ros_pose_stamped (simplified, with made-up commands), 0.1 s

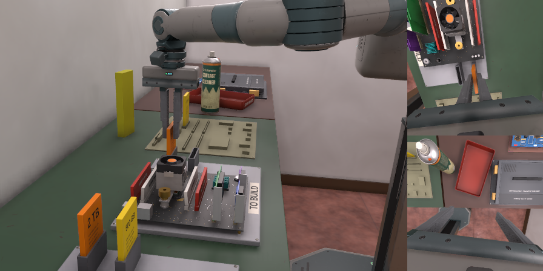R 475 -296 271, 0 0 -100, 0 -100 0, 128. L 584 481 98, 0 0 -100, 99 13 0, 15. Base. Camera 265 1342 411, 25 -91 -33, -96 -27 3
right_pose: {position: {x: 0.4746, y: -0.2962, z: 0.2705}, orientation: {x: 1.000, y: 0.000, z: -0.001, w: 0.000}}
right_gripper: {position: 0.1280}
left_pose: {position: {x: 0.5836, y: 0.4806, z: 0.0981}, orientation: {x: -0.658, y: -0.753, z: 0.001, w: 0.001}}
left_gripper: {position: 0.0151}
base: {forward: 0.0000, left: 0.0000, turn_left: 0.000}

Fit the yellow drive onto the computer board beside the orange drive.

right_pose: {position: {x: 0.4749, y: -0.2964, z: 0.2702}, orientation: {x: 1.000, y: 0.000, z: -0.002, w: 0.000}}
left_pose: {position: {x: 0.5832, y: 0.4796, z: 0.1004}, orientation: {x: -0.658, y: -0.753, z: 0.001, w: 0.001}}
left_gripper: {position: 0.0231}
base: {forward: -0.0001, left: 0.0001, turn_left: 0.000}
